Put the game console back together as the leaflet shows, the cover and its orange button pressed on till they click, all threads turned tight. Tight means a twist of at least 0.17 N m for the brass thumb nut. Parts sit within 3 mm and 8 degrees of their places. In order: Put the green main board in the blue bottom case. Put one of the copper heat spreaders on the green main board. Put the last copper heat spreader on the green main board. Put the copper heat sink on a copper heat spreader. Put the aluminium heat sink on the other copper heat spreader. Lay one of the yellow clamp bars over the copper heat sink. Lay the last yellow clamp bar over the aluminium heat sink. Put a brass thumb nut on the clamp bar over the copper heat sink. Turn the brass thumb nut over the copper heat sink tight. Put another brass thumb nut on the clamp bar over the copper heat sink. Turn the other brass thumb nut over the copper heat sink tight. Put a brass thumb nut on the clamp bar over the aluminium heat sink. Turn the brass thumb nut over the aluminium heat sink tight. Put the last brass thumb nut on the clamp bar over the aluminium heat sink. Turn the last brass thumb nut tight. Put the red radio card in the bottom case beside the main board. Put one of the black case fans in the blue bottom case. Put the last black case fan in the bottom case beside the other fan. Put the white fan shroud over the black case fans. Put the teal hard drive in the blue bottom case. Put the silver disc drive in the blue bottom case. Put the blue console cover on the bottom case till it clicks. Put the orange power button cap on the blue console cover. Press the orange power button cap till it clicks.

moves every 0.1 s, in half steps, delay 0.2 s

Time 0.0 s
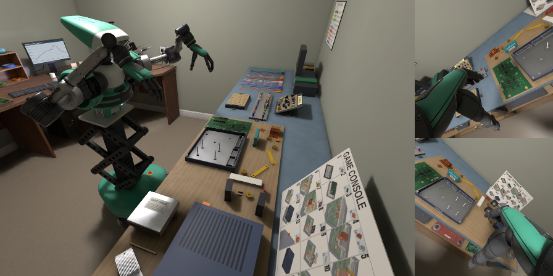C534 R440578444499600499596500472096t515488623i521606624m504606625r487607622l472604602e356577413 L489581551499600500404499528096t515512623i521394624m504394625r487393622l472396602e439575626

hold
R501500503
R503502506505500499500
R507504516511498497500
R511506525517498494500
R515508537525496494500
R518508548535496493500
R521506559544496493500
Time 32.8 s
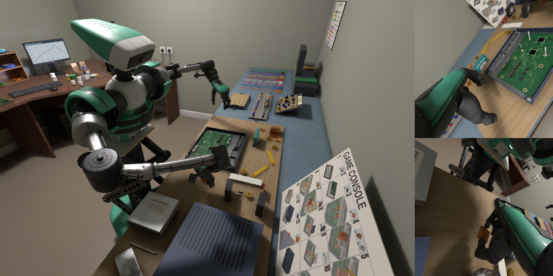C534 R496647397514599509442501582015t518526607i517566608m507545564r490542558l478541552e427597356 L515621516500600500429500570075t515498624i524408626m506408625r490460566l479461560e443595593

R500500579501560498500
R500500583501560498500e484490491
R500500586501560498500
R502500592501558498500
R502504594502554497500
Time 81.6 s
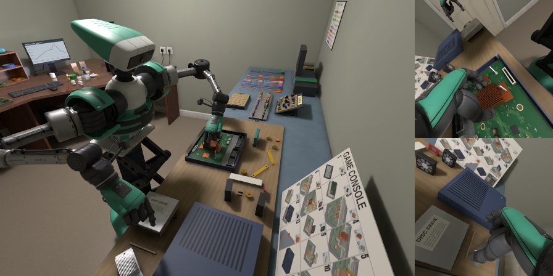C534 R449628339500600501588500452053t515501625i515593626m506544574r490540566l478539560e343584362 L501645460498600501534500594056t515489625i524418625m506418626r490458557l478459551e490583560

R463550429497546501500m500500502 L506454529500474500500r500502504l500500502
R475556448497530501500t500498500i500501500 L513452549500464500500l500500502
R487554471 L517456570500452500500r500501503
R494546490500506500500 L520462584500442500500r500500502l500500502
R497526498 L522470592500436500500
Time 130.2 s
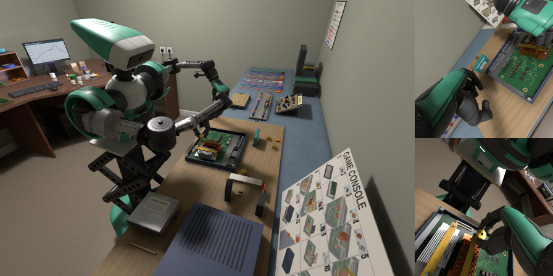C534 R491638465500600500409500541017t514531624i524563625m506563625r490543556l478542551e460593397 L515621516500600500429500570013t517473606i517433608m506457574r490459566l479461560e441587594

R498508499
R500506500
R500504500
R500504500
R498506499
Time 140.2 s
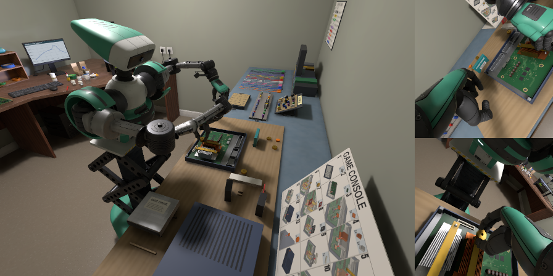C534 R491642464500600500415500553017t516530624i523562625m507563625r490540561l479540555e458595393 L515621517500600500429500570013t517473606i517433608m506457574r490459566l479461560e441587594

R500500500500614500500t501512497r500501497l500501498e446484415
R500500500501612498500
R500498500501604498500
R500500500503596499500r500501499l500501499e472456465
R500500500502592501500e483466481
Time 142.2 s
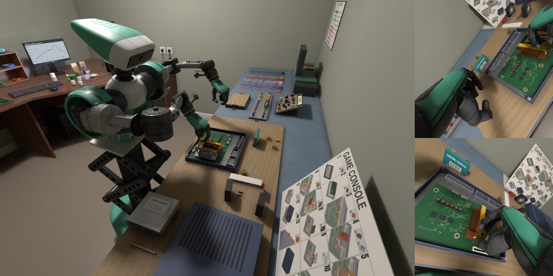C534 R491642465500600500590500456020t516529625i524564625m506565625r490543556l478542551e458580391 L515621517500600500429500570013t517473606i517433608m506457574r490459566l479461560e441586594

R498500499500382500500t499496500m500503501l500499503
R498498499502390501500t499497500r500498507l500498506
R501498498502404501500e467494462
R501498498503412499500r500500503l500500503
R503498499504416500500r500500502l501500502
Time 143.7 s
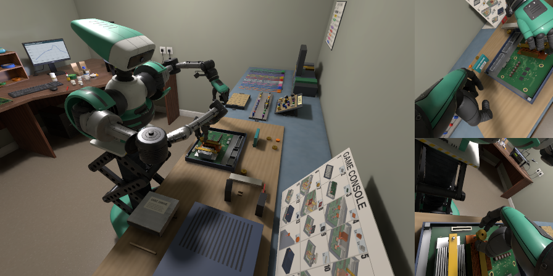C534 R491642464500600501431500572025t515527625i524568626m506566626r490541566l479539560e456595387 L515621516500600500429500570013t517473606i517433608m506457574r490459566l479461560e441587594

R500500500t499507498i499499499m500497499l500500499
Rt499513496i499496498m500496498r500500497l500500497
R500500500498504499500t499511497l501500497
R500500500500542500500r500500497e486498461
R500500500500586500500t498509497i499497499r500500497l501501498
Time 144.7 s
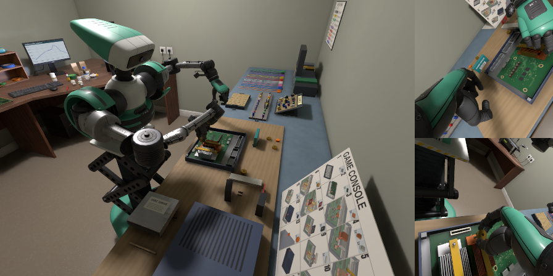C534 R491642464500600500453500588017t515531624i524562625m507563626r491540561l479540555e451594378 L515621516500600500429500570013t517473606i517433608m506457574r490459566l479461560e441587594

R500498500501592498500t501512496r500501498
R500500500501588498500i499495499m500492497l500501499e486476485
R500500500500588500500e496508495
R501500498500592500500r500501499l500501499
R501500498500600500500
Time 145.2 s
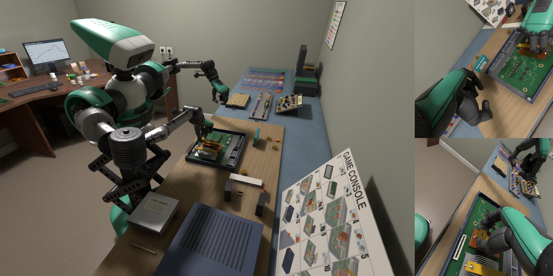C534 R490642464500600500549500587016t515531624i524562625m507564626r490541557l478541552e443585367 L515621517500600500429500570013t517473606i517433608m506457574r490459566l479461560e441587594

R500500500500610500500
R500500500498614499500
R500498500498616499500e559508588
R500498500497616501500e558504599
R500498500499616502500t501511497r500501500e550474604
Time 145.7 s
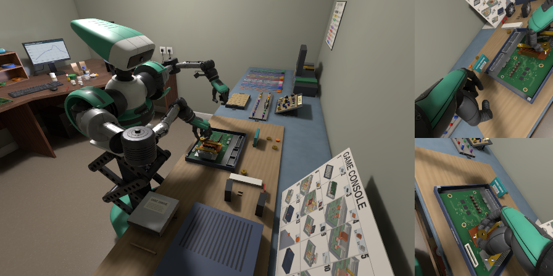C534 R490642465500600501597500525016t515531624i524562625m507564626r490542556l478542551e450589376 L515621517500600500429500570013t517473606i517433608m506457574r490459566l479461560e441587594

R498498499497588501500t500505499i500498500m500496499e534456580
R498498499497544501500t500501500i500501500m500501500r500499500e515460546
R498500499500486500500t500499500r500499500e496460495
R499500497500430500500t500499500i500502500m500502500
R499500497500394500500t500498500i500502500m500502500
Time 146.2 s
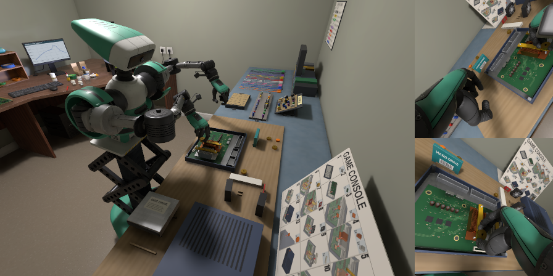C534 R491642465500600500579500439017t515530624i524562626m507564626r490543556l478542551e460583396 L515621517500600500429500570013t517473606i517433608m506457574r490459566l479461560e441587594

R499498497500384500500t499497500i500503500m500503500
R499498497502382501500t499495500i500506500m500504500r500498502l500499501
R498498499502382501500t500496500i500505500r500499506l501498505e443500420
R500498500503390499500r500499505l500499504
R500498500503402499500l501498504
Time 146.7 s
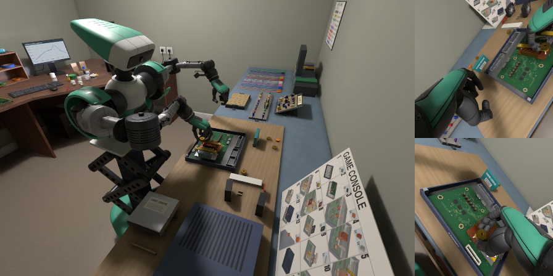C534 R491642464499600499599501517027t515526624i524567626m507568626r490541557l478541551e450579377 L515621516500600500429500570013t517473606i517433608m506457574r490459566l479461560e441587594

R501498498503410499500r500500502l501498503
R503496499503414499500r500500502l501499503
R504496500504416500500r500500502
R502498501504414500500r500500502e513568513
R500500500503402499500r500500502l500500501
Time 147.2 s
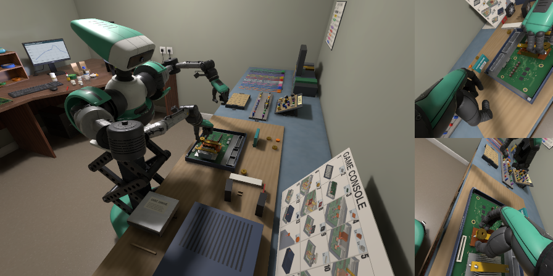C534 R491642464499600498550502586031t515524624i524570626m507570626r490540563l479538558e443580368 L515621516500600500429500570013t517473606i517433608m506457574r490459566l479461560e441587594

R500502500502390501500
R502500501502384501500
R501498503500384500500t500503500i500496500m500495500
R501498503500384500500t500509500i500490500m500490500
R501500503500394500500t500502500i499498500m500498499e544492595
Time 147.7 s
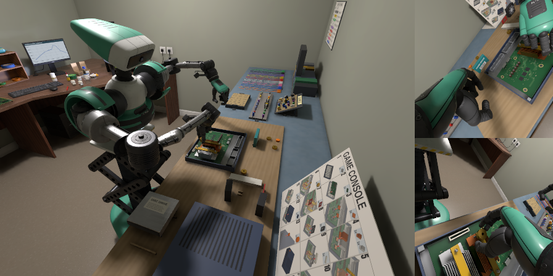C534 R491642464500600500463500593031t515524624i524570626m507570626r490540565l479538559e451594378 L515621516500600500429500570013t517473606i517433608m506457574r490459566l479461560e441587594

R500500500499434502500t500506499i499497499m499497498r500500499l500501499
Rt500510497i499497498m499496497r500500497l501501498
Rt500513496i499495498l501500497
Rt501510497i500496499m500496499r500500497l501500497
R500498500498510499500t501507499i500497500m500497500r500500497
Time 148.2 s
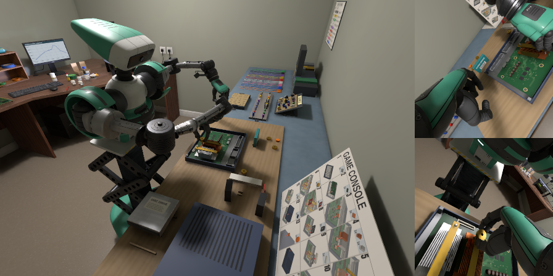C534 R491642464499600501412499547019t515529624i523563625m506563624r490540564l479539558e459594395 L515621517500600500429500570013t517473606i517433608m506457574r490459566l479461560e441586594

R500498500498550499500r500500497l500500498
R498500499498592499500t500507498m500497499r500500497l500500498e464504416
R498500496501612498500t500509498i499496499m500495499l500500498
R499500497501616498500t501510497m500495498r500501498l500501498
R500500500500614500500t502511497i499495499m500494498e447476420
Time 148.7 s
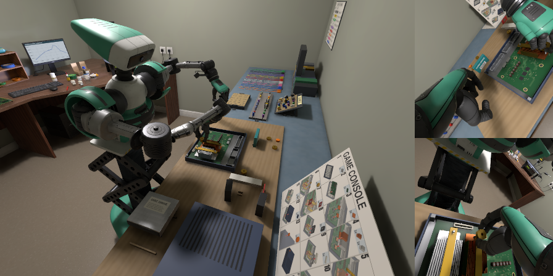C534 R491642464500600499425500566018t515530624i524563625m506563625r491540560l479539554e456594387 L515621517500600500429500570013t517473606i517433608m506457574r490459566l479461560e441587594

R500500500500610500500t503512497i499494498m500492497r499501498l500501499
R500500500501600498500t502512497r499501499l500501499
R498500499501592498500
R498500499501588498500m499494498r500502499l500501499
R498500499500588500500e498484499
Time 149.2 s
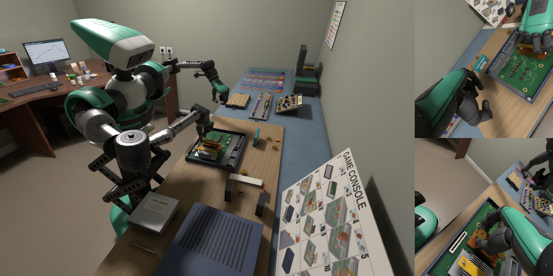C534 R491642464499600499516501599017t515530624i523562625m506563625r490541557l479540552e444588369 L515621517500600500429500570013t517473606i517433608m506457574r490459566l479461560e441587594

R500500500498588499500
R500500500498596499500
R500500500498608499500
R500500500498616499500e555504572
R500500500498618499500
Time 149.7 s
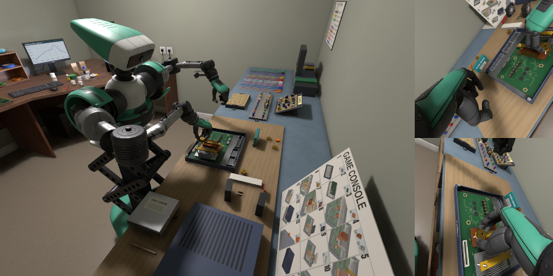C534 R491642464499600500587501550017t515531624i524563625m506563625r490543556l478542551e445584370 L515621516500600500429500570013t517473606i517433608m506457574r490459566l479461560e441586594

R500500500498616499500e556510603
R499498502497614501500t501511497i499495499e549486606
R499498502497584501500t501505499i500498500m500497499e532466579
R500500500496540500500t500499500i500501500m500501500e514468543
R498500499497480501500
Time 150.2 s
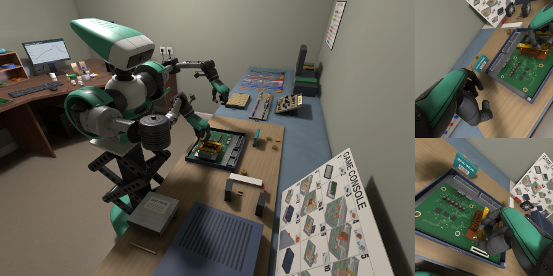C534 R491642465500600502587501451017t515531624i523563625m506563625r490543556l478542551e458585391 L515621516500600500429500570013t517473606i517433608m506457574r490459566l479461560e441587594

R498500499499426502500t501499500i500502500m500502500e476474442
R499500497499394502500t500498500i500503500m500502500
R499498497500384500500t500496500i500504500m500504500e449486402
R499498497500382500500t500495500i500504500m500504500r500500503l500498504
R499498497500384500500t500497500i500503500r500499504l500499503e443494420
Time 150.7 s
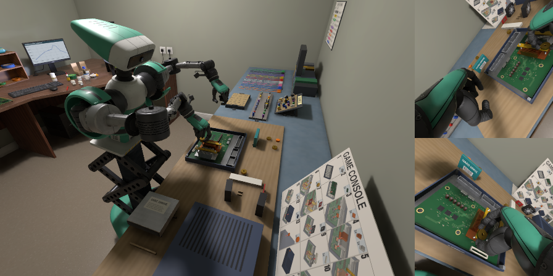C534 R491642465499600500597501476022t516528624i524565625m506565625r490543556l478542551e456578387 L515621516500600500429500570013t517473606i517433608m506457574r490459566l479461560e441587594

R499500497502392501500m501502500r500497505l501498506
R501498498503406499500r500498505
R501498498503414499500r500499505l500500503
R503498499503418499500r500501503l500500502
R503498499502420501500r500500502l500500502
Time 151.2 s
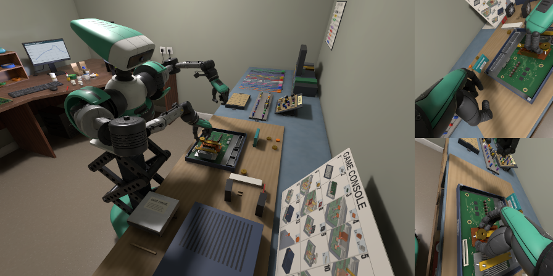C534 R490642464499600499574501567031t515524624i524569625m506570625r490540562l479539557e444577369 L515621516500600500429500570013t517473606i517433608m506457574r490459566l479461560e441587594

R502500501502418501500e513566510
R500500500502406501500
R500502500502392501500
R502500501502384501500
R501498503500384500500t500503500i500498500m500497500
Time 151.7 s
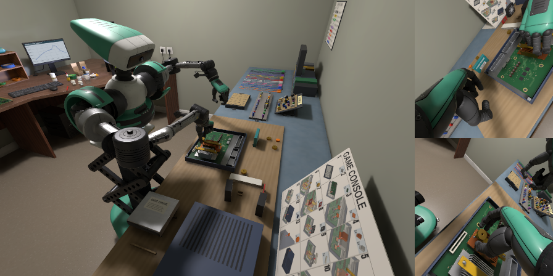C534 R491642464500600499507501600031t515524624i524569625m507570625r490540566l478539560e445588370 L515621516501600500429500570013t517473606i517433608m506457574r490459566l479461560e441586594

R501498503500384500500t500509500i500492500m500491500
R500498500499392502500t500504500i500496500m500497500e547494597
R500498500499430502500t500506499i500498500m500498499r500500499l501500499
R500498500497472501500t500510497i499497499m500497498r500500497l501500497
Rt500513496i499495498m499495498
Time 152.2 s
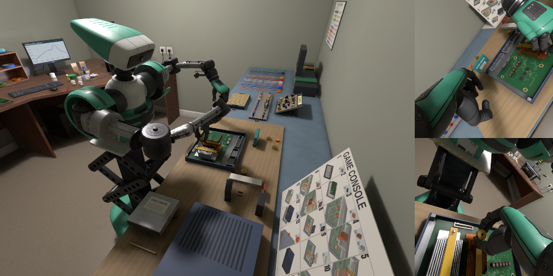C534 R491642464500600501419499559020t516529625i524564625m507564625r490540566l478539560e458594391 L515621516500600500429500570013t517473606i517433608m506457574r490459566l479461560e441586594

Rr500500497l501500497
R499500502498508499500t500512497i500496499m500495499r500500497
R499500502498542499500l500500498
R498500499498582499500r500500497l500500498e469502426
R498500499498604499500l500500498
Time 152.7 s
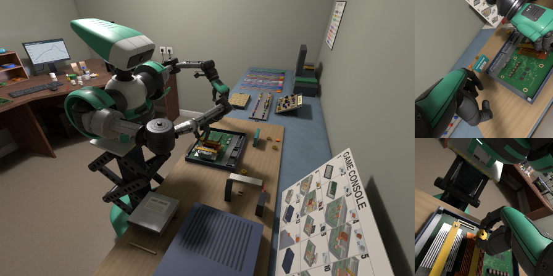C534 R491642464499600501413499548018t516531624i523563624m506564624r490540562l479539556e459593395 L515621516500600500429500570013t517473606i517433608m506457574r490459566l479461560e441586594

R498500499500608500500
R500500500501608498500m499495498r500501498l500501498e449480421
R500500500501606498500
R500500500501598498500
R500500500500590500500r499501499l500501499
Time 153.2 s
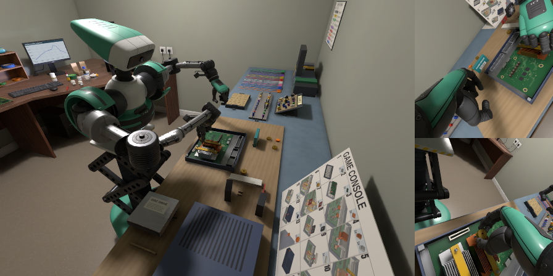C534 R491642464500600499481501598017t515531624i524563625m506564625r491540558l479540553e449592375 L515621516500600500429500570013t517473606i517433608m506457574r490459566l479461560e441587594

R500500500500586500500
R502500501500586500500
R502498501501588498500m500494498r500502499l500501499
R500500500500596500500
R502500501500604500500
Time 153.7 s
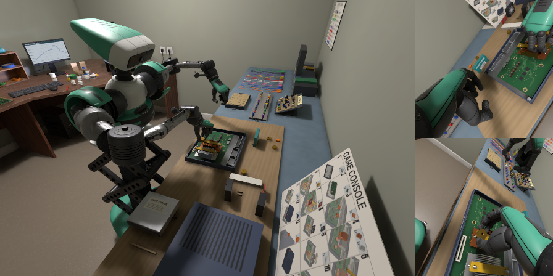C534 R490642464500600499559501581017t516532624i524563625m506564625r490541557l478541551e443582367 L515621517500600500429500570013t517473606i517433608m506457574r490459566l479461560e441587594

R502500501500608500500
R502498501498610499500
R503500499498610499500e555510588
R500500500498608499500
R500498500499608502500e541488596
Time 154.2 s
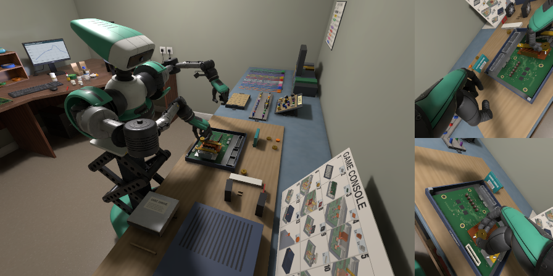C534 R490642465499600500600501502017t516531624i524563625m506564625r490543556l478542550e452583379 L515621516500600500429500570013t517473606i517433608m506457574r490459566l479461560e441587594

R500498500499600502500t501508497i499497499m500496498e530452594
R500498500497566501500t500503499i500499499m500498499e515448565
R497498501498520499500t500499500i500501500m500501500e503460527
R498498499500464500500t500499500m500501500e490460482
R498500499502418501500t500498500i500502500m500502500
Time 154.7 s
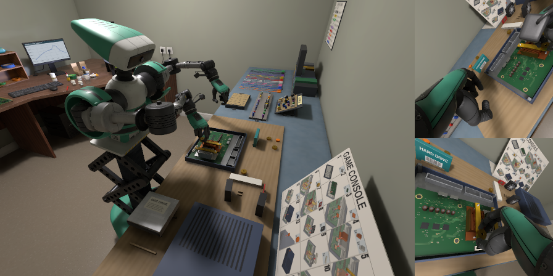C534 R491642465500600500567500426018t516531624i524563625m506564625r490543556l478542550e461578401 L515621517500600500429500570013t517473606i517433608m506457574r490459566l479461560e441587594

R499500497500396500500t500498500i500502500m500502500
R498498499500392500500t500495500i500505500m500504500r500499501l500499501
R498498499500392500500r500499502l501497503
R498498499502392501500t499497500r500498506l500499504e447500413
R500500500503394499500r500499504l500499503
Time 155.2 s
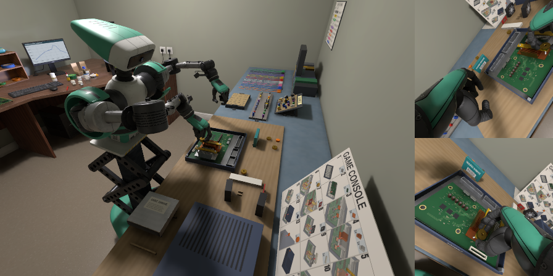C534 R491642464500600500596500472023t516528624i524566625m506567625r490543556l478542550e455572387 L515621516500600500429500570013t517473606i517433608m506457574r490459566l479461560e441587594

R500498500503398499500m500501500l501499505
R498500499502408501500r500500502l501499504
R501498498503418499500l501500504e482498480
R503498499503424499500r500500502l500500502
R504496500503424499500r500500502
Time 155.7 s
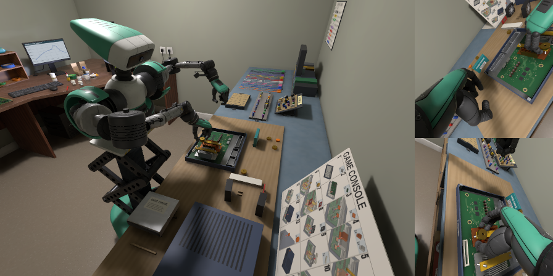C534 R490642464499600499575502566031t515524624i524570625m506570625r490541562l479539557e444572371 L515621516500600500429500570013t517473606i517433608m506457574r490459566l479461560e441586594

R502498501503424499500r500500502e509578496
R500500500502420501500r500500502e517592507
R499502497502410501500
R503500499502398501500r500499501
R502500501502394501500
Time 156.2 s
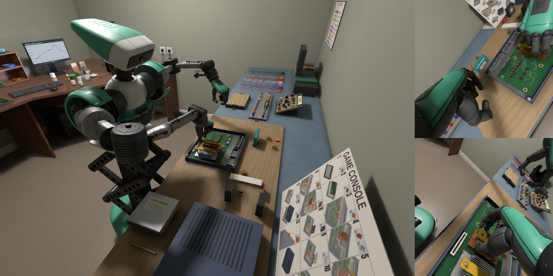C534 R491642464500600499523501597031t515524624i524570625m506570625r490541565l479539559e445584370 L515621516500600500429500570013t517473606i517433608m506457574r490459566l479461560e441587594

R501500503500392500500t500503500i500498500m500497500e551514583
R501500503500392500500t500509500i500493500m500492500
R501498503498402499500t500510500i500490500m500489500
R499500502498440499500t500501500i499500500m500499500
R499500502497476501500t500504498i499502500m500501499r500500499l500500499
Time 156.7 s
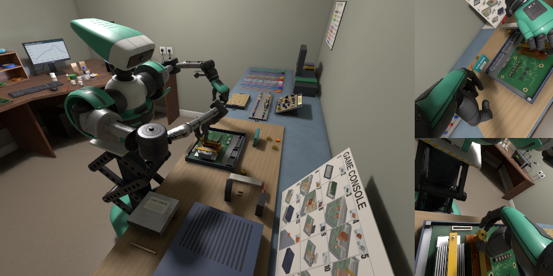C534 R491642464500600501436499577028t515526624i524569625m506568625r490540566l479539559e456592387 L515621516500600500429500570013t517473606i517433608m506457574r490459566l479461560e441586594

Rt500510496i499500499m500500498r500500497l501500497e503490506
R498500499498500499500t501512496i500497499m500497498
Rt501512497i500496499m500496499r500500497l501501497
Rr500500497
R497498501498510499500r500500497l500500498
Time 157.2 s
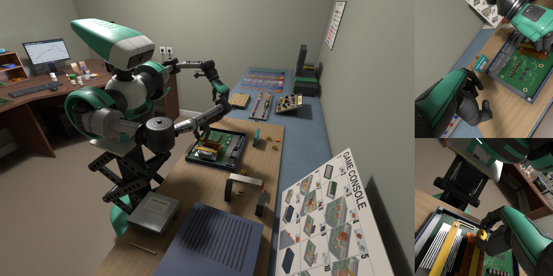C534 R491642464500600500413499549018t515531624i523564624m506563624r490540563l479539557e459592395 L515621516500600500429500570013t517473606i517433608m506457574r490459566l479461560e441587594

R498498499498550499500r500500497l500500498
R498498499500590500500r500500497l500500498e465502421
R497498498500610500500l500501498
R498498499500612500500t502512497i499496499m500496499r500501498l500501498e448482411
R497498501501610498500
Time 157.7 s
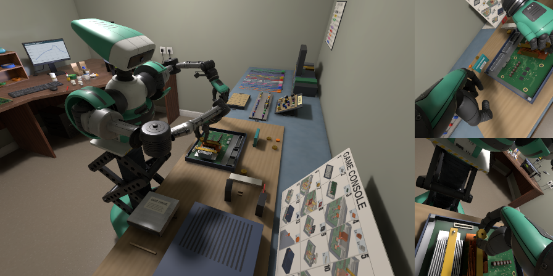C534 R491642464500600500433500574017t515531624i524564624m506563624r490540559l479540553e456592386 L515621517500600500429500570013t517473606i517433608m506457574r490459566l479461560e441587594

R497498501501608498500t503511497m500495498l500501499e453452438
R497498501503598499500r499501499e465434461
R499498502503586499500
R499498502501578498500
R496498502500578500500r500502499e495486497
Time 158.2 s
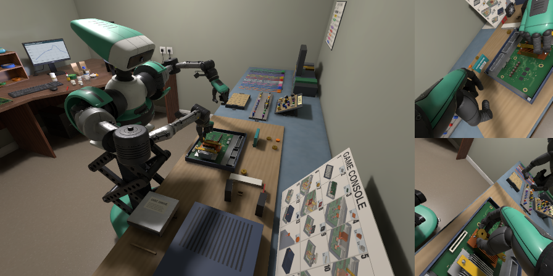C534 R491642464500600499522501598017t515531624i523564625m506563624r490541557l478541551e444582369 L515621516500600500429500570013t517473606i517433608m506457574r490459566l479461560e441587594

R496498502500580500500e504536498
R499500502501586498500e514546508
R499498502499598497500
R499498502498608499500
R500498504498612499500e556504577
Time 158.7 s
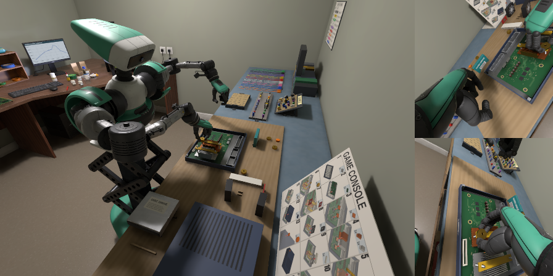C534 R491643464499600500581501559017t515532624i523564625m506563624r490543556l478541551e444581369 L515621516500600500429500570013t517473606i517433608m506457574r490459566l479461560e441587594

R501498503498612499500e557498592
R501498503498612499500e552498600
R499498502498612499500e543500600
R501498503498612499500e534510596
R499498502497596501500t501507498i500497499m500497499
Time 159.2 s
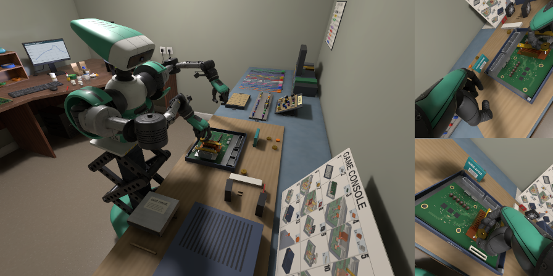C534 R491642464499600501594501465017t515531624i523564625m506563624r490543556l478541551e457583388 L515621516500600500429500570013t517473606i517433608m506457574r490459566l479461560e441587594

R499498502497558501500t500501500i500499500m500499500
R500498500499506502500t500499500i500501500m500501500e502490508
R500498500500446500500t500498500i500501500m500501500e492462467
R498500499500406500500t501498500i500502500m500502500
R498498499500390500500t500498500i500503500m500502500e469470412
